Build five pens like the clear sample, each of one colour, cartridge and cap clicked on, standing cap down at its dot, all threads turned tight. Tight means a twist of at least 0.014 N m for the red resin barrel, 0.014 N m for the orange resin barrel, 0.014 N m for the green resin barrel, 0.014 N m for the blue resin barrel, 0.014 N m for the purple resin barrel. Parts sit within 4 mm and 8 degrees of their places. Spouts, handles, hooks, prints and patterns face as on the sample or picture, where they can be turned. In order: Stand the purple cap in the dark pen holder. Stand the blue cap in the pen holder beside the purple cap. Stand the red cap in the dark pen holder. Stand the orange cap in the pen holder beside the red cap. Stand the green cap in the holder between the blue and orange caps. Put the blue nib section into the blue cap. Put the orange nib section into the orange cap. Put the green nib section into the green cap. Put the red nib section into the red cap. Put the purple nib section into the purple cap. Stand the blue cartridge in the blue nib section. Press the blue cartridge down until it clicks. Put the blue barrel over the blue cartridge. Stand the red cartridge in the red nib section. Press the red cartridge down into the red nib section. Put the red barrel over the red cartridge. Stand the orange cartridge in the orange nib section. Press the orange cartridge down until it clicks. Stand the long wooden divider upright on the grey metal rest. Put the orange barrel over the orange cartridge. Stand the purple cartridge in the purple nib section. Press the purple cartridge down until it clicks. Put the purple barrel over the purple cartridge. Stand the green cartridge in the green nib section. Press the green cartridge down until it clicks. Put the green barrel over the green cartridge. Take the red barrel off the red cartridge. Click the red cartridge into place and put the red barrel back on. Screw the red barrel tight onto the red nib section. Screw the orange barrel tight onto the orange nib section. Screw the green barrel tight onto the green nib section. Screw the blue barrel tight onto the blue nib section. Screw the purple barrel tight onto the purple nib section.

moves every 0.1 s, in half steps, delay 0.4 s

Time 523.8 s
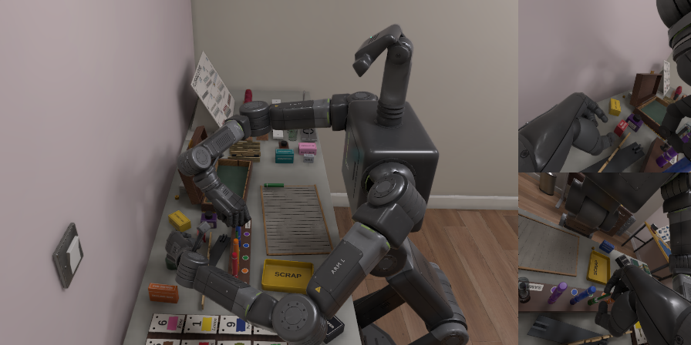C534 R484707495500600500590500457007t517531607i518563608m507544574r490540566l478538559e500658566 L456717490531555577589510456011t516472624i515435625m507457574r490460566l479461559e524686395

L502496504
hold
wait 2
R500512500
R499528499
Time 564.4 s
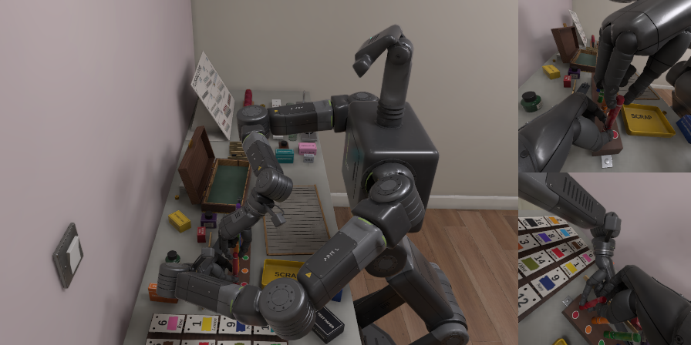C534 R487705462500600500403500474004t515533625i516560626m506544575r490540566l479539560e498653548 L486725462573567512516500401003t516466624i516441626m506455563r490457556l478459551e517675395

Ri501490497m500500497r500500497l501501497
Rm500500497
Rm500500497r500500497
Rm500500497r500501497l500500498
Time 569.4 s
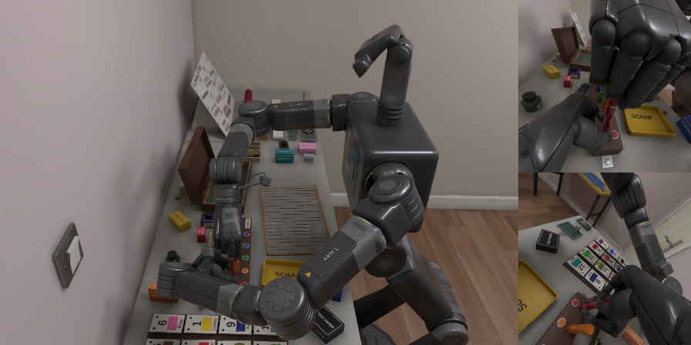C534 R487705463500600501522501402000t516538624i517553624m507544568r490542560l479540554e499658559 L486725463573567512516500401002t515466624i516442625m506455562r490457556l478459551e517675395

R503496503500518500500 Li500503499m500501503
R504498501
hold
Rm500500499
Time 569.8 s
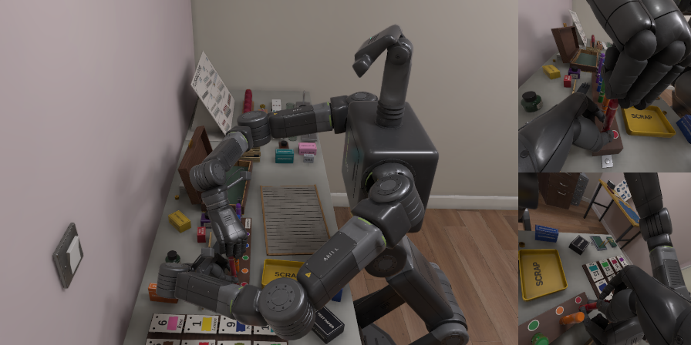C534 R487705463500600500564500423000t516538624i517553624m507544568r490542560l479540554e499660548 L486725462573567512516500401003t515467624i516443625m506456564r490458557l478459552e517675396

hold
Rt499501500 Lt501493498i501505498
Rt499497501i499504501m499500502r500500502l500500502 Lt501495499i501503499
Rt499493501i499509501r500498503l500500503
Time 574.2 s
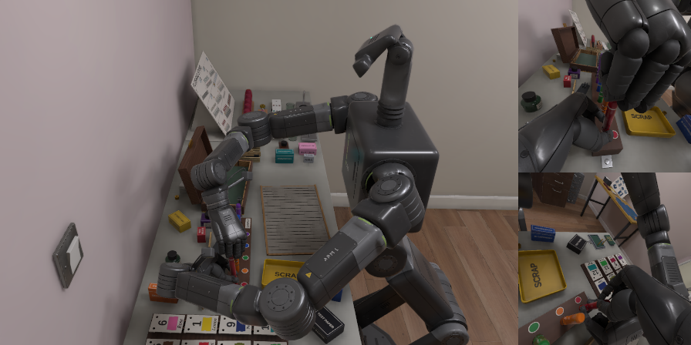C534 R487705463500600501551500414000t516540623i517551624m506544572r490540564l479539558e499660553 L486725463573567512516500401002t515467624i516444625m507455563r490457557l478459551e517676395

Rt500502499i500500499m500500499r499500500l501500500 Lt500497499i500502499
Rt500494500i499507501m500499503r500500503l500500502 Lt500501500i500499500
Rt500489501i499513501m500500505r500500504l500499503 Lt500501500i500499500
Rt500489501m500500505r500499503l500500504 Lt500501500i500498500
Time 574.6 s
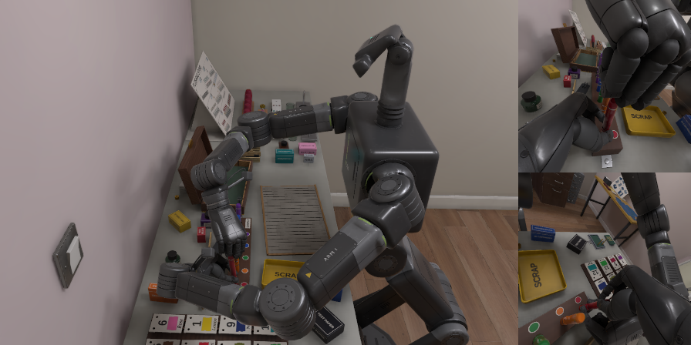C534 R487705463500600501551500414000t515540624i517551624m506544568r490540560l479539555e499660553 L486725462573567512516500401002t515467624i516444625m507455563r490457556l478459551e517676395

Ri499508501m500500502r500500502 Lt500502500i500498500
Ri499503500m500500502r500500502l500500502 Lt500504500i499496500
hold
Rl500500501 Lt500501500i499496500m500500502r500502502l500501502
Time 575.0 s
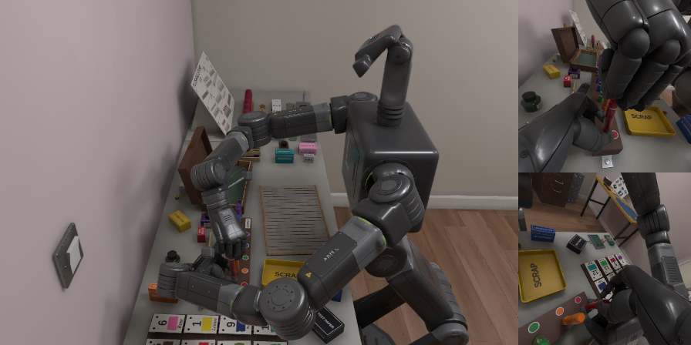C534 R487705463500600501552500414006t515532624i516562625m506544572r490540564l479539557e499660553 L486725463573567512516500401005t515469624i516442625m507455563r490457556l478459551e517676395

Rr500501501 Li500497500m500501506r500501504l500501503
Lm500501504r500501504
R503490503 Li500498500m500501507r500501502l501501505
R503482503 Lr500503504
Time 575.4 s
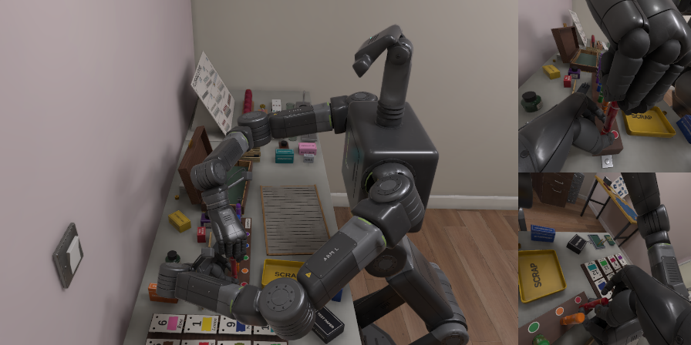C534 R487705463500600501552500414011t515529625i515565625m507544574r490540565l479539559e499660553 L486725463573567512516500401011t515472624i515438625m507455563r490457557l478459552e517676395

R503468503 L499494501m500500505r500502504l500501504
R501458501 L496492502
R501466501 L492484500m499500502l500500502
R501482501 L487480499r500499501
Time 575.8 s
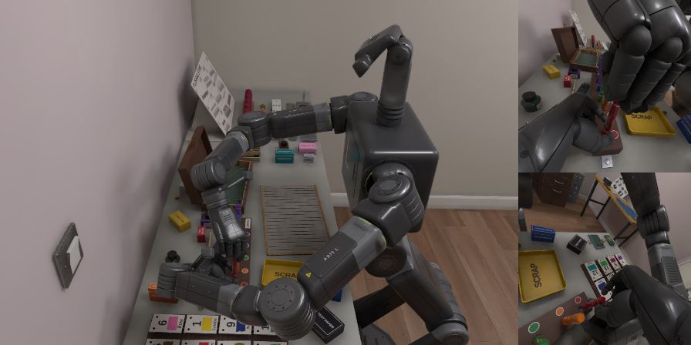C534 R487703463500600500552500414011t515528625i515565625m507544574r490540566l479539560e499660553 L486725463573567512516500401011t515471624i515435625m507456571r490460561l479460557e517676395

R503496503 L477470498r500499501
L472466498m500500501r500499501
L479472499
hold
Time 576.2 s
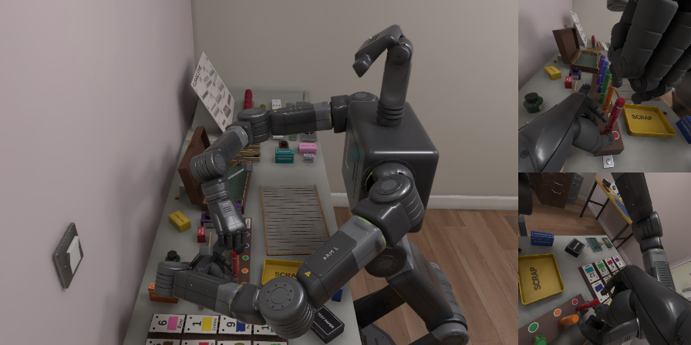C534 R487698463500600501551500414011t515528625i515565625m507544574r490540566l479539560e499657553 L484723462573567512516500401011t515471624i515434625m506456574r490460565l479461559e516675396

hold
hold
L501498501
hold
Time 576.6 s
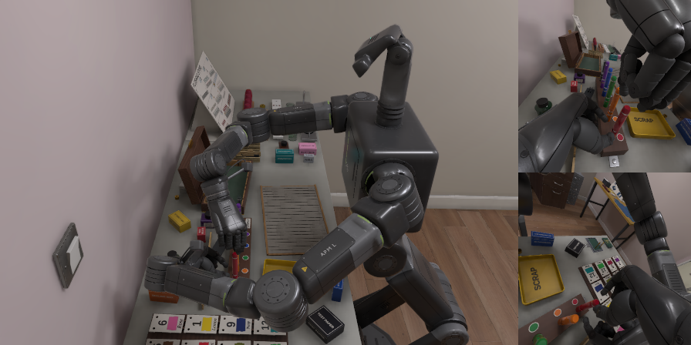C534 R487698463500600501551500414011t515528625i515565625m507544574r490540566l479539560e499657553 L480718462573567512516500401011t515471624i515434625m506457574r490460565l479461560e514673398

R501498501500506500500 L500496500500496500500
R501496501500516500500 L501494496500488500500
R503494503500532500500 L503496491500476500500
R503492503500548500500 L510502490500462500500
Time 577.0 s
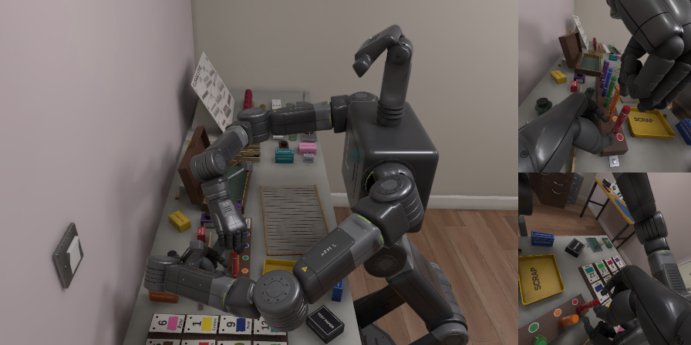C534 R487698463500600501552500414011t515528625i515565625m507544574r490540566l479539560e499657553 L480718462573567512516500401011t515471624i515434625m506457574r490460565l479461560e514673398

R503494503499558501500e499480541 L517510491500458500500
R500494503499560501500 L525522499500462500500
R500496503500558500500 L531530508500474500500e542504462
R500496503499556499500 L527528512500486500500
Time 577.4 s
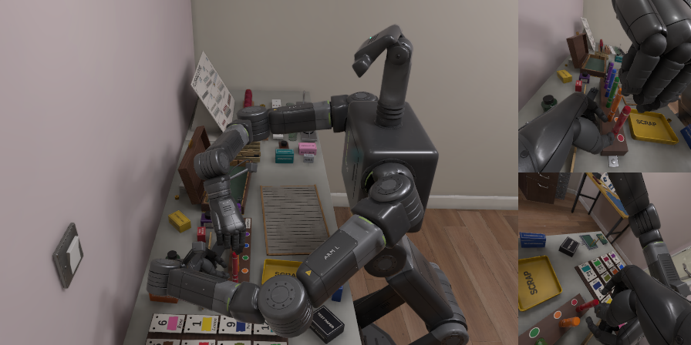C534 R487697463501600501534501406011t515528625i515565625m507544574r490540566l479539560e499656558 L480718460571567522530500405011t515471624i515434625m506457574r490460566l479461560e519673392

R503498503499556499500 L519520510500494500500
R503498503500554500500 L510510507
R501500501500554500500 L506502503
R501502501500556500500
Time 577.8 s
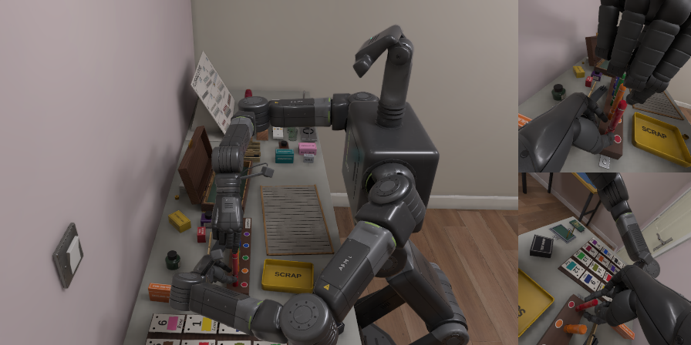C534 R487697463500600501495501400011t515528625i515565625m507544574r490540566l479539560e498651564 L485723461565567536548500412011t515471624i515434625m506457574r490460566l479461560e527674384

R501506501500558500500
R503508503500562500500
R503514503500562500500e497498472
R503520503500556500500
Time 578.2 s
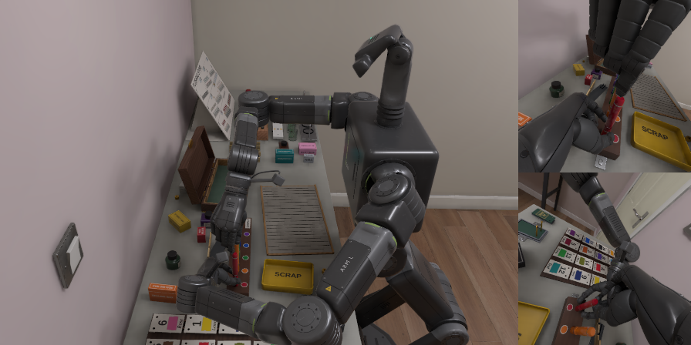C534 R487697463500600500459500409011t515528625i515565625m507544574r490540566l479539560e498648564 L486725462565567536549500413011t515471624i515434625m506457574r490460566l479461560e528675383

R501524501499544501500
R501526501500528500500
R501520501500514500500
R501508501
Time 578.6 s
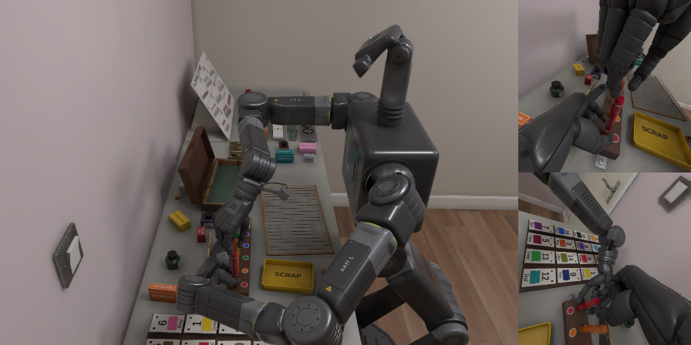C534 R487700463500600500426500433011t515528625i515565625m507544574r490540566l479539560e498649559 L486725462565567536549500413011t515471624i515434625m506457574r490460566l479461560e528675383

hold
hold
Rt499506500i500496500 Lt500495500i500503500
hold
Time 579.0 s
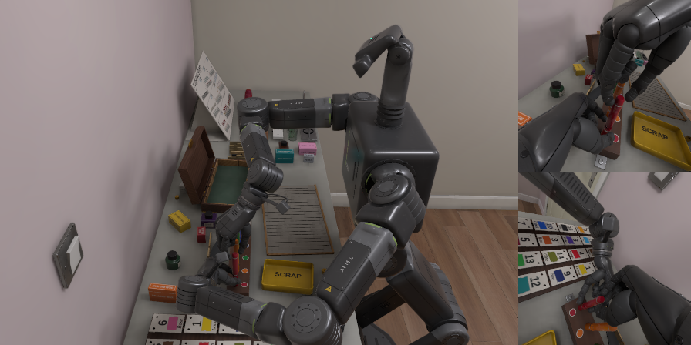C534 R487704463500600500418500443011t515528625i515565625m507544574r490540566l479539560e498651557 L486725462565567536549500413011t515471624i515434625m506457574r490460566l479461560e528675383

Rt500506500i501496500 Lt500495500i500503500
Rt500505500i500495500 Lt500495500i500503500
Rt500505500 Li500503500
Rt500503499i500497499 Lt500501500i500504501
Rt501508497i501494497m500500498r500500498l500500498 Lt500498499i500501500
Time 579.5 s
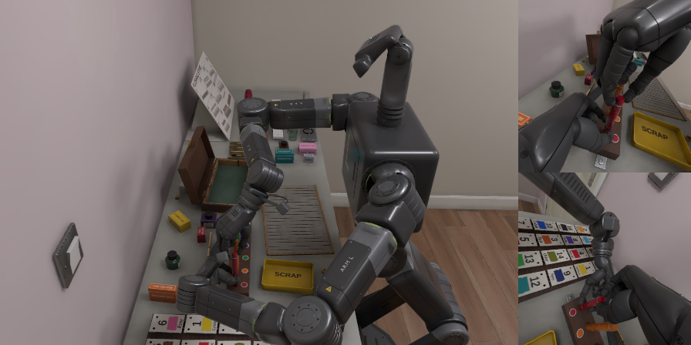C534 R487704463500600500418500443004t515534625i515561625m507544574r490540566l479539560e498651557 L486725462565567536549500413005t515467624i516437625m506457574r490460566l479461560e528675383

Rt502512496i502489496m500500497r500500497l501500497 Lt501493498i501505498m500500499l500500499
Lt501487496i501508496m500500497r500500497l500500497
Rm500500497r500500497l501501497 Lt501487496i501510496l501500497
Rt501511496m500500497r500500497 Lm500500497
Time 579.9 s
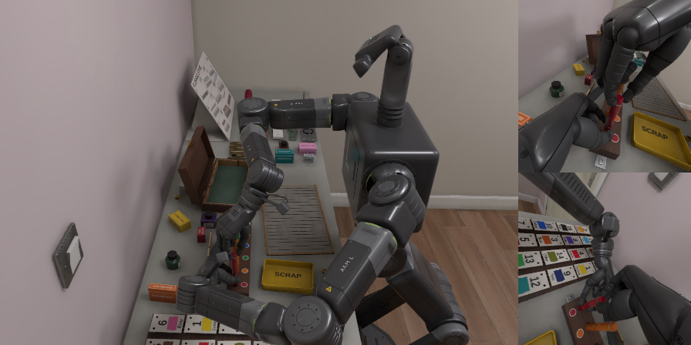C534 R487704463500600500418500443002t515535625i516560625m507544574r490540566l479539560e498651557 L486725462565567536549500413004t515467625i515439626m506456574r490460566l479461560e528675383

Rm500500497l500500498 Lm500500497r500500497l501499498
Rm500500497r500500497l500500498 Lm500500497l500500498
Lm500500497r499500497l500500498
Rm500500497r499500497l500501498 Lm500500497r499500497l500500498
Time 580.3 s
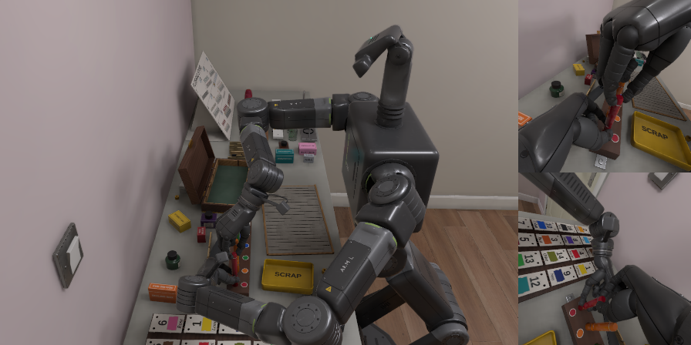C534 R487704463500600500418500443001t515536624i516560625m507544570r491540562l479540556e498651557 L486725462565567536549500413002t515465624i516439625m506456572r491460563l479461557e528675383

hold
R503494503m500500497r500501498l500501498 Lm500500497r500499497l500499498
R503492503
R501492501m500501497l500501498 Lm500500497l500499498
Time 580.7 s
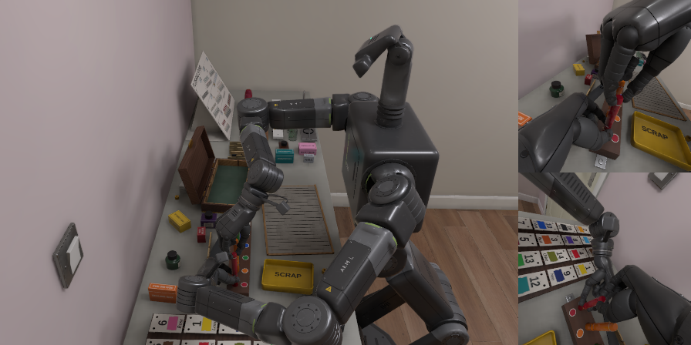C534 R487704463500600500418500443001t515536624i516560625m507544567r490540559l479540554e498651557 L486725462565567536549500413002t515465624i516439625m506456568r490460560l479460555e528675383

Rr499501499
Lm500499498r500499499
hold
Rr500502499
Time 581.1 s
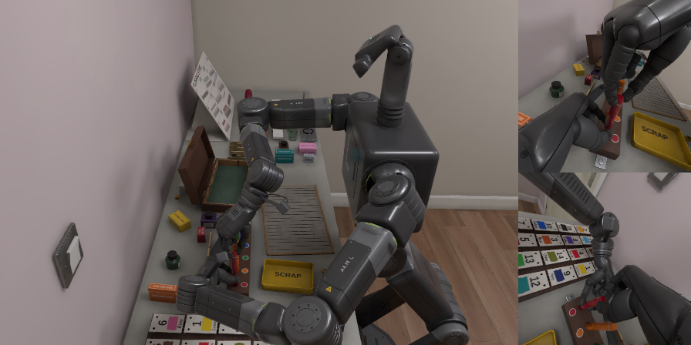C534 R487704463500600500418500443001t515536624i516560625m507544564r491541557l478541552e498651557 L486725462565567536549500413002t515465624i516439625m506456565r490459557l478459552e528675383

R503496503500496500500 Lm500500499r500498499l500499499
R503494503500486500500
R503494503500470500500
R501494501500454500500
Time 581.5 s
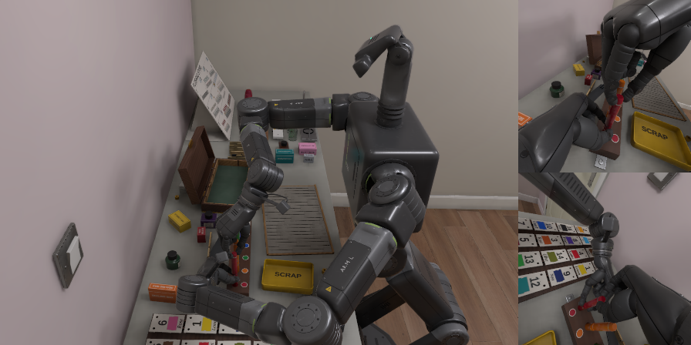C534 R487704463500600500418500443002t515536624i516560625m507545563r490542556l478542551e498651557 L486725462565567536549500413002t515465624i516439625m506455563r490458556l478459551e528675383

R501496501499444501500
R501496501499438501500
R501496501499436499500e502490521
R501494501500434500500
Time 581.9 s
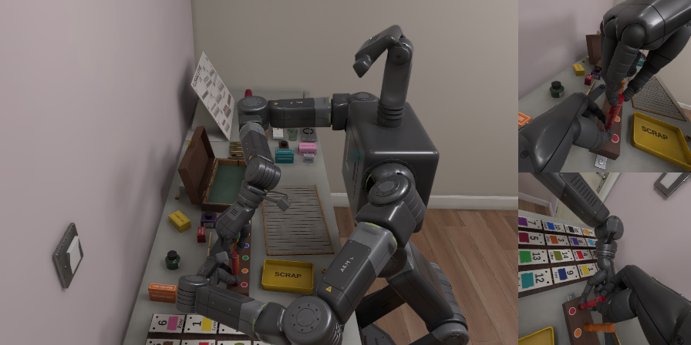C534 R487704463500600500429500429002t515536624i516560625m507545563r490543556l478542551e498651560 L486725462565567536549500413002t516465624i516439625m506455562r490457556l478458551e528675383

R501494501499436501500
R503498503499436501500
R503498503500444500500
R503498503500456500500
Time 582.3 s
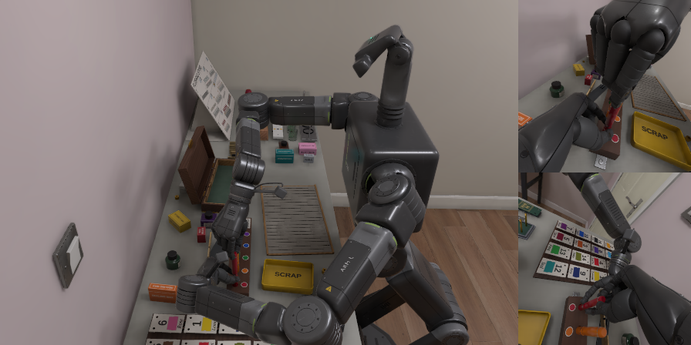C534 R487703463500600500465500406002t515536624i516560625m507545563r490543556l478542551e498649564 L486725462565567536549500413002t515464624i516439625m506455562r490457556l478458551e528675383

R503498503500472500500
R503500503500486500500
hold
hold
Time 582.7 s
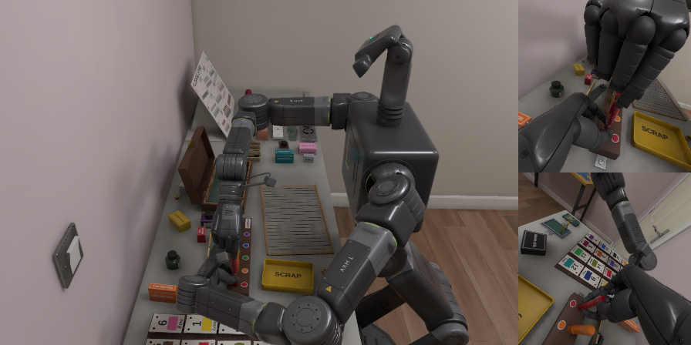C534 R487703463500600500502500400002t515536624i516560625m507545562r490543556l478542551e499652563 L486725462565567536549500413002t515464624i516439625m506455562r490457556l478458551e528675383

hold
R501490501500508500500
R501480501500518500500
R501472501500534500500
R503470503500548500500e499454510
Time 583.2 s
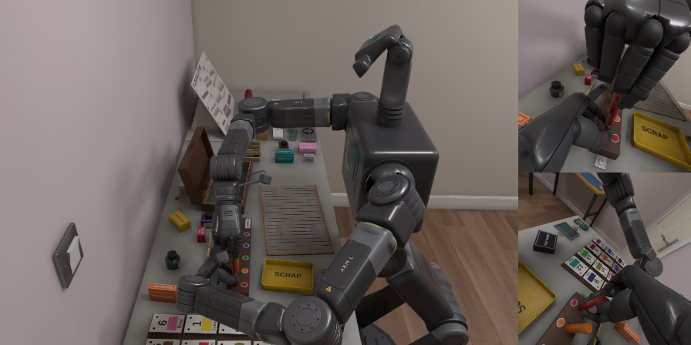C534 R487703463500600500508500400002t515536624i516560625m507545562r490543556l478542551e499653563 L486725462565567536549500413002t515464624i516439625m506455562r490457556l478458551e528675383

R503472503500560500500
R503472503500566500500
R503474503500570500500t502510497
R501474501500568500500
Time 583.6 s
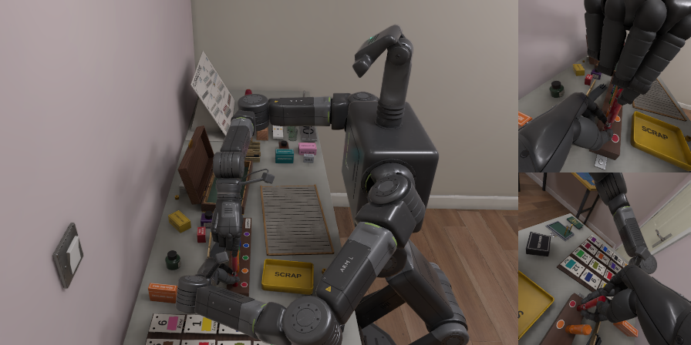C534 R487700463500600500492500400002t515536624i516560625m507545562r490543556l478542551e498648564 L486725462565567536549500413002t515464624i516439625m506455562r490457556l478458551e528675383

R501474501500568500500
R503472500500564500500
R501470501500550500500
R501472501500536500500
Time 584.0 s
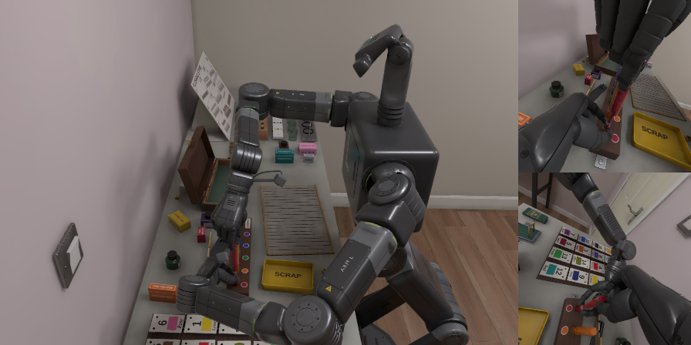C534 R487695463500600500450500413002t515536624i516560625m507545562r490543556l478542551e498641563 L486725462565567536549500413002t515464624i516439625m506455562r490457556l478458551e528674383

R503480503500520500500
hold
hold
hold
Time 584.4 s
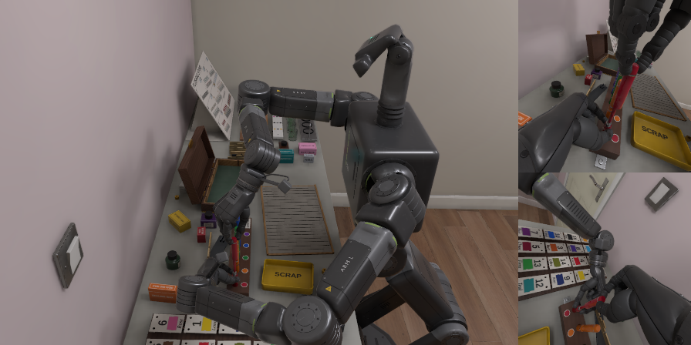C534 R487690463500600500421500438002t515536624i516560625m507545562r490543556l478542551e498637557 L486725462565567536549500413002t515464624i516439625m506455562r490457556l478458551e528674383

R501484501
R501472501e501482501
R501474501e503478500
R503488503e501490499
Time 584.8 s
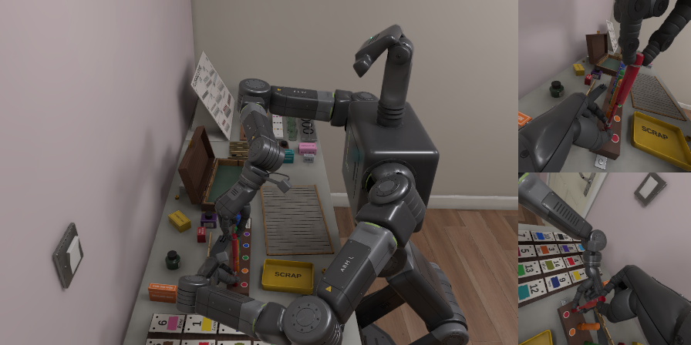C534 R487688463500600500418500443002t515536624i516560625m507545562r490543556l478542551e498636557 L486725462565567536549500413002t515464624i516439625m506455562r490457556l478458551e528674383

hold
hold
hold
hold
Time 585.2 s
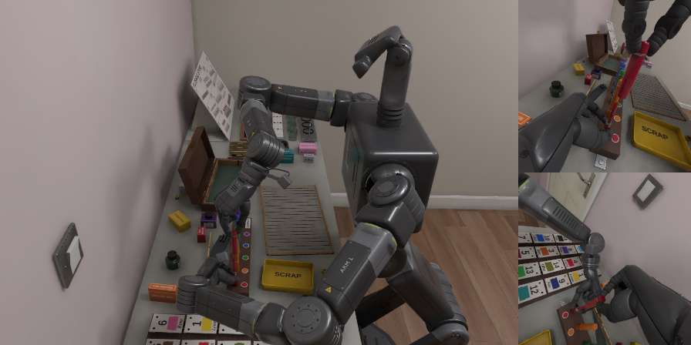C534 R487684463500600500418500443002t515536624i516560625m507545562r490543556l478542551e498632557 L486725462565567536549500413002t515464624i516439625m506455562r490457556l478458551e528674383

hold
Lt500495499i501505499
Lt501500500i500501500
Lt500501500i500499500
